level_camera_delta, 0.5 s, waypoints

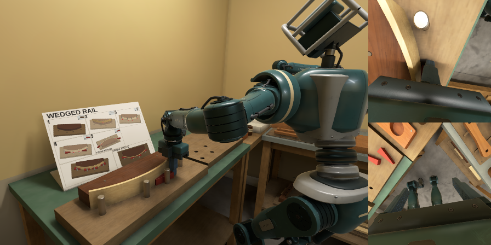R 512 187 1118, 0 100 0, 94 0 34, 110. L -34 381 688, 0 100 1, 79 0 -61, 0. Base. Camera 437, 1 26 97, 100 -2 0

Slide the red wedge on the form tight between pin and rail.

R499499499501500500500 L504500506499499501500 B500500500
